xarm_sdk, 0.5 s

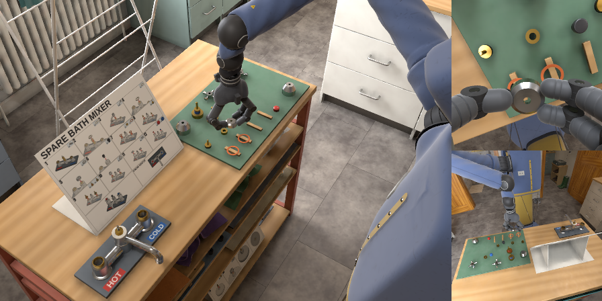R 692 -270 111, -1 -1 -100, -54 -84 1, 27, tips 0 -26 158, 15 23 160, -15 22 160. Base. Camera 175 694 1192, 33 -58 -74, -88 -48 -1
arm.set_servo_cartesian([692.4, -270.0, 111.1, 179.4, 0.3, -32.4])
arm.set_gripper_position(149)
arm.move_thumb(0.0, -26.4, 158.0)
arm.move_index(15.2, 23.1, 160.3)
arm.move_middle(-15.2, 22.4, 160.4)
base.move(0.0, 0.0, 0.0)

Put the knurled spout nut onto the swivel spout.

arm.set_servo_cartesian([715.4, -121.3, 136.2, 180.1, 0.4, -5.5])
arm.set_gripper_position(63)
arm.move_thumb(0.0, -9.9, 149.9)
arm.move_index(15.2, 7.7, 152.9)
arm.move_middle(-15.2, 7.1, 152.3)
